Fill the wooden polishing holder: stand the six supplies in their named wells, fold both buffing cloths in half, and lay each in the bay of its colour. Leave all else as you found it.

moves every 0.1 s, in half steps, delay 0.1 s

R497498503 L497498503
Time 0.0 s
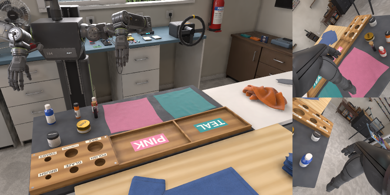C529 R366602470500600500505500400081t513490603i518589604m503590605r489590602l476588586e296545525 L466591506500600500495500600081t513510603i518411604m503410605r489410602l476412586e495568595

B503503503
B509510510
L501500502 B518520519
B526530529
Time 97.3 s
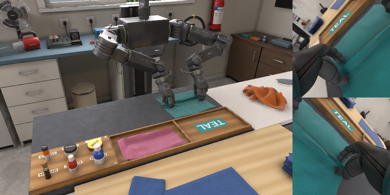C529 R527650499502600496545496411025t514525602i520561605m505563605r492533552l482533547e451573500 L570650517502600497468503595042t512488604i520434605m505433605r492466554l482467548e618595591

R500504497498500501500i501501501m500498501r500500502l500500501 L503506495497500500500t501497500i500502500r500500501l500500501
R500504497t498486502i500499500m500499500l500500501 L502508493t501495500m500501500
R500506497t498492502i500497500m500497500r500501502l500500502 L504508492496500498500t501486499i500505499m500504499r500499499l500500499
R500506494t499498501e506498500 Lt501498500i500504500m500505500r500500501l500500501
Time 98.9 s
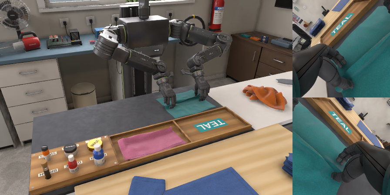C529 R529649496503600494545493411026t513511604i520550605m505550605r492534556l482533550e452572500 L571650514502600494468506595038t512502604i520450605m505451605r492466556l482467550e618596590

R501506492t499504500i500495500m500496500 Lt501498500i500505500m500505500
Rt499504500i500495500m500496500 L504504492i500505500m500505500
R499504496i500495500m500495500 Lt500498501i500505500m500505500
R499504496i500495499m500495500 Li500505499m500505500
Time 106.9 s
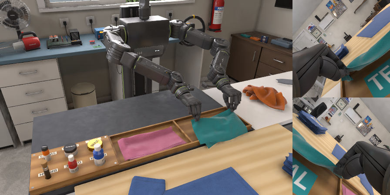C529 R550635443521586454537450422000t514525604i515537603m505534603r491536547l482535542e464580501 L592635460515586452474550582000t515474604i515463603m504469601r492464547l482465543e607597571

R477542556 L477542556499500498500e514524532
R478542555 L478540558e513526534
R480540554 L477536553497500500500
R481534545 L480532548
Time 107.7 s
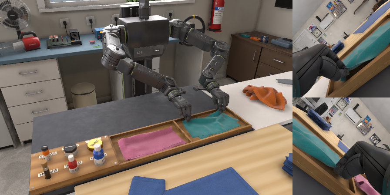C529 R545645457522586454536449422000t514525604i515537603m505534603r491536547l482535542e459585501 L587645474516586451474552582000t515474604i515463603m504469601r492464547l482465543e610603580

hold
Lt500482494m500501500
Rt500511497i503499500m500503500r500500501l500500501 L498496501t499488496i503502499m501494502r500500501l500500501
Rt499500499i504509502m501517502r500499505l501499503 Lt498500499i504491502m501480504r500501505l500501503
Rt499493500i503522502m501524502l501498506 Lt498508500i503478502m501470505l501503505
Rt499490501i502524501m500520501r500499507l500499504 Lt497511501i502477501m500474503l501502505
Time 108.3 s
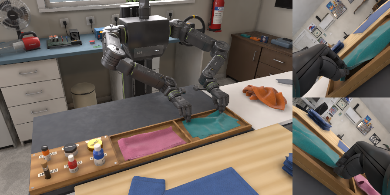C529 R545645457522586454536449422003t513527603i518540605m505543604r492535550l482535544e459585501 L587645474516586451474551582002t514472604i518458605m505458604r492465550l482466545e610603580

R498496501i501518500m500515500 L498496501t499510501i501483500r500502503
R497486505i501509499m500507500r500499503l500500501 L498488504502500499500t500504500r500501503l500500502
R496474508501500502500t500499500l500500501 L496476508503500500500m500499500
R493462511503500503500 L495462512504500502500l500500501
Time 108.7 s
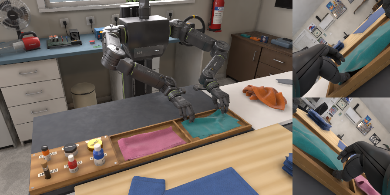C529 R545644457522586454536449422032t513517605i520562606m505562605r492534555l482534548e459584501 L587644474516586451474551582032t513483604i520438605m505438605r492467554l482467549e611602580

R493452511504500502500t500499500i500501500m500501500l500500501 L495452512506500500500t500502500i500499500m501499500r500500501
R495448504504500502500t500494500i500506500m500507500e492462496 L498448504506500500500t500508500i500493500m500493500
R497450487t500492500i500508500m500508500 L508450488i500493500
R501466457499500498500i500506500 L526464460497500500500m500494500e495478478
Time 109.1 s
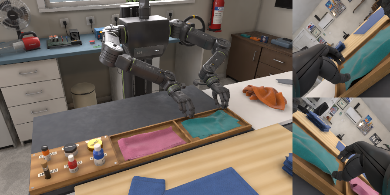C529 R545637458521587456537451421039t513514605i520565605m505565605r492534555l482534549e457578500 L587637475515587454474549583040t513487604i520434605m505434605r492467555l482467550e612598580

R506480427495500497500 L542478433493500498500e482488463
R511492404490500495500 L554490412489500496500e470496449
R513498397488500495500 L559500403486500496500e461506444
R513510407488500495500 L553510411
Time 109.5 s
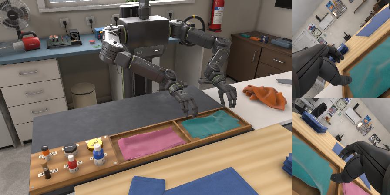C529 R546634446522586453536448422048t512509605i520569605m505570605r492534555l482534549e460579500 L594634464516586451474551582047t513490604i520431605m505430605r492467555l482467550e609596573

R514520420 L543518424492500496500
R512524443 L529524444
R509524461 L517524462
R506516479 L507516481
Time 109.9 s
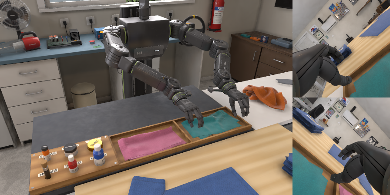C529 R548637433523583450535445425048t513509605i520569605m505570605r492534555l482534549e466585502 L601637451517583448475555580047t513491604i520431605m505430605r492467555l482467550e602599565

hold
hold
hold
hold
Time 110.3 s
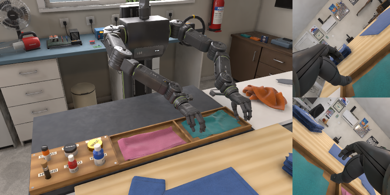C529 R549638431524583450535444425048t513509605i520569605m505570605r492534555l482534549e467587502 L602638449517583447475556579047t513491604i520431605m505430605r492467555l482467550e601599564

R499506498499502498500 L503508497498498501500
R498514494499504498500 L506516495498494501500
R498522491500508500500 L508524494498492501500
R498524491500508500500 L508526494499492498500
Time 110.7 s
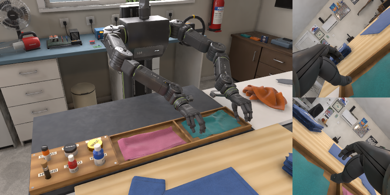C529 R549640430523583449534444424048t512509605i520569605m505570605r492534555l482534549e469589503 L603641448518583447473556579047t513491604i520431605m505430605r492467555l482467550e599601563

R498524494e525518511 L506526498499494498500
R500518497 L503520500
R502512496 L504512507
R508506494 L503506513
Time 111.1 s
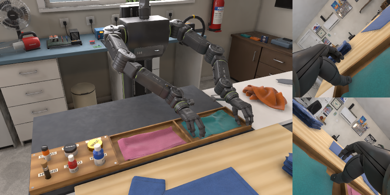C529 R549644428522583448532444423047t512510604i520569605m505570605r492534555l482534549e472591504 L604644448520583447471556578046t513489604i520431605m505430605r492467555l482467550e597603563

R514504488 L507504518t500502500
R517502486 L508502519
R518502484 L510502521t499505500
R517500486t501497500 L508500519
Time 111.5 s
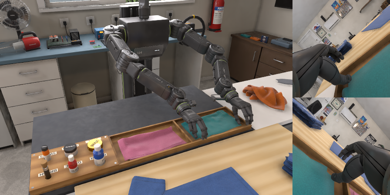C529 R552644426522583449532444423046t512511604i520569605m505570605r492534555l482534549e477593506 L605645451520583447471556577044t514487604i520431605m505430605r492467555l482467550e599604565

R514490488 L509490516t498506501
R508478494t501496500 L505478512t497507501
R501464502500500500500 L501464510501500502500t497507500
R496450511504498502500t500499500 L493452514504502502500e521462506
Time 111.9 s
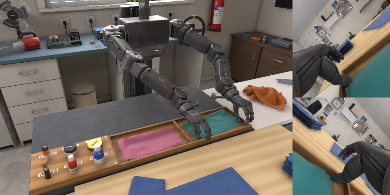C529 R554642424522583449532444423049t513508604i520569605m505570605r492534555l482534549e479592507 L606642453519583447471556578050t512493605i520431605m505430605r492467555l482467550e602603567

R488434529510494505500t499501500e460434474 L485434529511506504500t500499500
R479424549518490509500t499498500i500503500m500503500 L479424547521510506500t501501500i500495500m500496500
R468430577525492511500t500495500i500506500m500506500 L467430570526510509500t501502500i500494500m500494500
R458444602527494511500t500495500i500506500 L456444587529506509500t501503500
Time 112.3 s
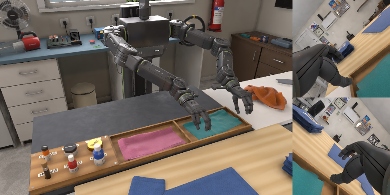C529 R552631431520587456537452421053t512506604i520572605m505572605r492534555l482534549e470580503 L603631459515588454473548583055t512495605i520427605m505427605r492467555l482467550e609592572

R451460618527496514500e419422488 L448460599529504509500
R447470623526498512500e430428494 L446470603528502508500i500499500
R446476625526500512500 L446476606528500508500
R446480625526500512500 L446478606528500508500e524464540
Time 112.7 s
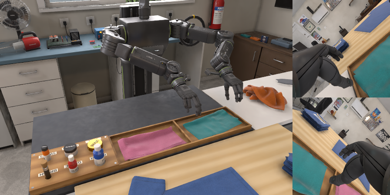C529 R544625451515594469540465415060t513503604i520575605m506576605r492534555l482534549e457568501 L595626476510594468472534590060t512497605i520425605m505425605r492467555l482467550e615585580

R446480625527500514500 L446478606528500508500
R446480625527500514500e454456508 L447478605528500508500
R448480621526500512500e461458510 L448478602526500509500
R452480614523500512500 L451480594525500508500
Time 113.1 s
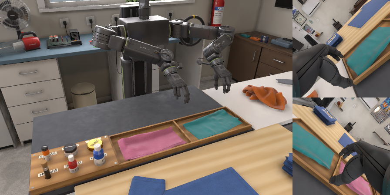C529 R535622471509598483542481411060t513503604i520576605m505576605r492534555l482534549e448560502 L586622493506598482470519593060t512497605i520425605m505424605r492467555l482467550e619580587

R461484590519500510500 L461484575521502506500
R472490563514500507500 L472488553514500504500
R484494534 L483492530
R493498516 L492496515504500502500
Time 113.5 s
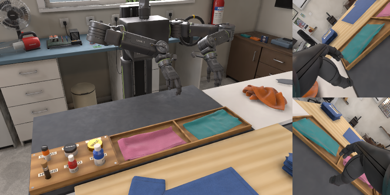C529 R530620484505599491543490410060t513503604i520576605m505576605r492534555l482534549e444557503 L581620504503599490470510595060t512497605i520425605m505424605r492467555l482467550e620578590

L497498505
R498498504501500502500
hold
hold
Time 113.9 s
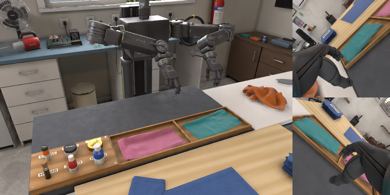C529 R529620484504600492543491410060t513503604i520576605m505576605r492534555l482534549e444556503 L581620504502600491470509595060t512497605i520425605m505424605r492467555l482467550e620578591

hold
R498500501
hold
hold
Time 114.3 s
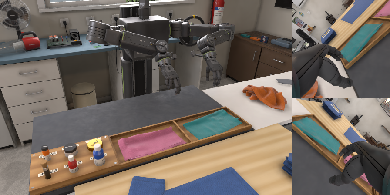C529 R529620484504600492543491410060t513503604i520576605m505576605r492534555l482534549e444556503 L581620504502600491470509595060t512497605i520425605m505424605r492467555l482467550e620578591

hold
hold
hold
hold
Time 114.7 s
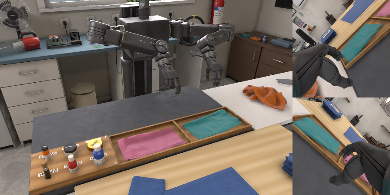C529 R529620484504600492543491410060t513503604i520576605m505576605r492534555l482534549e445557503 L581620504502600491470509595060t512497605i520425605m505424605r492467555l482467550e620578591

done
